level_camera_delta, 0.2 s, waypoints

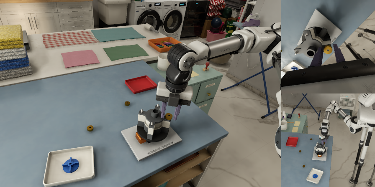R 134 441 474, 0 100 -1, 98 0 -18, 33. Base. Camera 582, 4 60 80, 100 -7 0

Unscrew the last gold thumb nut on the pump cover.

R500500500501556500467 B500500500
